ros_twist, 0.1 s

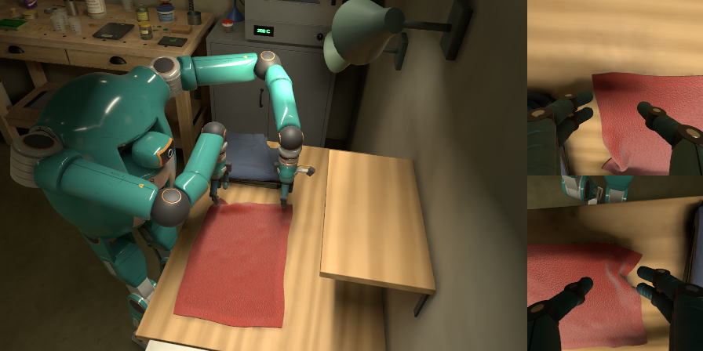R 264 139 888, 1 0 -100, -29 96 0, 55, tips 0 -37 146, 12 35 147, -12 35 147. L 462 231 887, 0 0 -100, 29 -96 0, 55, tips 0 37 146, 12 -35 147, -12 -35 147. Base. Camera 797 -622 1783, -33 67 -66, 89 46 3

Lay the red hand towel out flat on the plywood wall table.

right_twist: {linear: {x: 0.001, y: -0.002, z: 0.005}, angular: {x: 0.00, y: 0.00, z: 0.00}}
right_gripper: {position: 0.056}
right_thumb: {thumb_x: 0.000, thumb_y: 0.000, thumb_z: 0.000}
right_index: {index_x: 0.000, index_y: 0.000, index_z: 0.000}
right_middle: {middle_x: 0.000, middle_y: 0.000, middle_z: 0.000}
left_twist: {linear: {x: 0.005, y: 0.002, z: 0.010}, angular: {x: 0.00, y: 0.00, z: 0.00}}
left_gripper: {position: 0.056}
left_thumb: {thumb_x: 0.000, thumb_y: 0.000, thumb_z: 0.000}
left_index: {index_x: 0.000, index_y: 0.000, index_z: 0.000}
left_middle: {middle_x: 0.000, middle_y: 0.000, middle_z: 0.000}
cmd_vel: {linear: {x: 0.000, y: 0.000}, angular: {z: 0.00}}
